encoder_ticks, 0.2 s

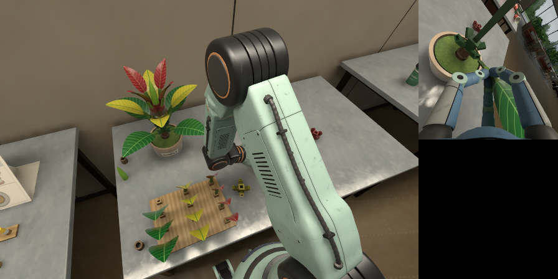R joints -8 41 127 -81 67 -112, 345 -177 189, 0 -91 -41, -95 -13 28, 2, tips 0 -6 145, 9 5 146, -9 5 146. Torso joints 288. Base. Head -20 53. Camera 42 184 811, 57 -21 -80, -34 -94 0
1960,2520,3494,1130,2814,771,2,0,-6,145,9,5,146,-9,5,146,288,0,0,2048,1819,2649

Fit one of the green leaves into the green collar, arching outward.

1961,2519,3501,1113,2813,771,0,-1,-6,145,-7,2,138,7,2,137,288,0,0,2048,1819,2649
